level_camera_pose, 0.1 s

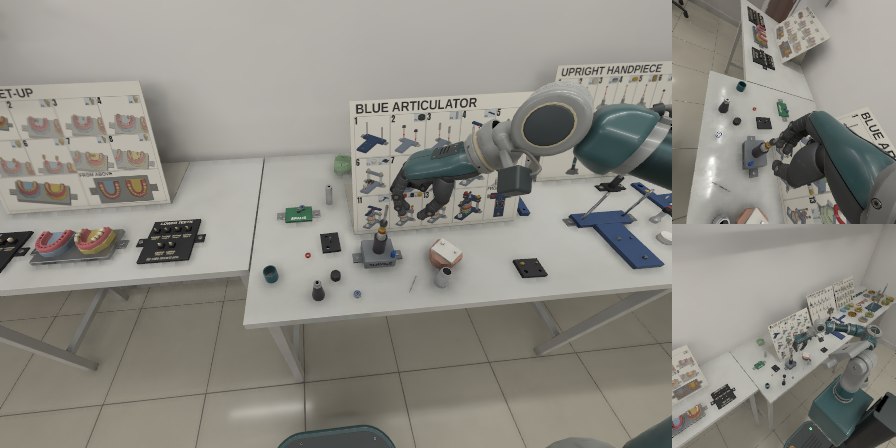R 135 339 327, -4 100 2, -89 -5 46, 16, tips 15 31 124, 23 63 125, 6 61 125, -10 41 66, -21 40 59. Base. Head -6 49. Camera 517, 0 75 66, 100 0 0
R534585332496600502411495546016t500500500i500500500m500500500r500500500l500500500 B500500500 E500500

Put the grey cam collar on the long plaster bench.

R526580336496600502408495540005t501505498i500499499m500498499r500500498l500500498
